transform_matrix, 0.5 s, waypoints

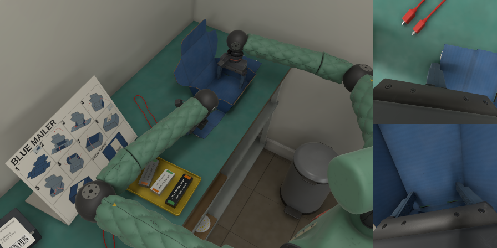R 846 -352 15, -3 9 -100, 94 34 0, 100. L 733 -23 15, 27 16 -95, 34 -94 -6, 0. Base. Camera 36 543 1127, 50 -40 -77, -62 -79 1
right matrix: -0.339 0.940 -0.032 0.846 0.936 0.340 0.090 -0.352 0.096 0.000 -0.995 0.015; gripper: 0.100
left matrix: 0.899 0.344 0.271 0.733 0.312 -0.937 0.157 -0.023 0.308 -0.057 -0.950 0.015; gripper: 0.000
base: 0.000 0.000 0.000

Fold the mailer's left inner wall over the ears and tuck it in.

right matrix: -0.338 0.941 -0.033 0.847 0.936 0.340 0.095 -0.352 0.101 0.002 -0.995 0.001
left matrix: 0.862 0.345 0.370 0.736 0.343 -0.936 0.075 -0.030 0.373 0.063 -0.926 0.032
